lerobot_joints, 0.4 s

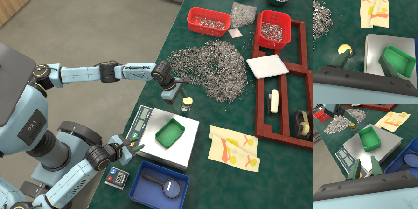R joints 96 17 -79 80 -94 50 10, 581 82 163, 44 68 -59, 83 -56 -2, 30. L joints 89 26 -43 45 52 -88 0, 695 335 155, 53 -7 -84, -14 -99 0, 87. Torso joints 40. Camera 747 -222 1053, -15 49 -86, 94 33 2
{"right_j1.pos": 95.9, "right_j2.pos": 16.9, "right_j3.pos": -79.3, "right_j4.pos": 79.6, "right_j5.pos": -93.6, "right_j6.pos": 50.0, "right_j7.pos": 9.9, "right_grip.pos": 27, "left_j1.pos": 89.2, "left_j2.pos": 26.3, "left_j3.pos": -42.8, "left_j4.pos": 45.0, "left_j5.pos": 52.5, "left_j6.pos": -88.1, "left_j7.pos": -0.1, "left_grip.pos": 79, "t1.pos": 40.0}

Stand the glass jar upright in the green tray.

{"right_j1.pos": 100.9, "right_j2.pos": 29.3, "right_j3.pos": -82.2, "right_j4.pos": 97.8, "right_j5.pos": -96.7, "right_j6.pos": 61.2, "right_j7.pos": 27.0, "right_grip.pos": 27, "left_j1.pos": 87.4, "left_j2.pos": 29.3, "left_j3.pos": -43.7, "left_j4.pos": 43.4, "left_j5.pos": 46.4, "left_j6.pos": -85.4, "left_j7.pos": 9.1, "left_grip.pos": 86, "t1.pos": 40.0}
